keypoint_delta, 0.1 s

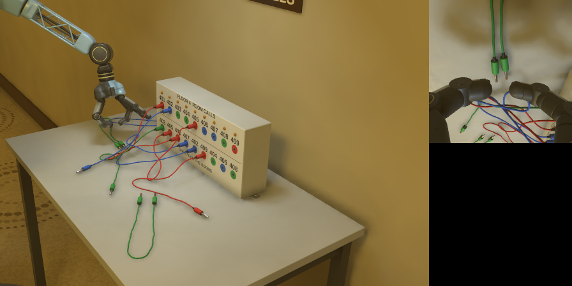R -356 808 1822, 19 96 -23, 89 -7 45, 21, tips 0 -23 158, 30 124 157, 0 21 160, -30 125 157. Base. Camera 888, 1 43 90, 100 -3 0

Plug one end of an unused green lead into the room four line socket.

R496513501509502505515497513t500500500i500500500m500500500r500500500
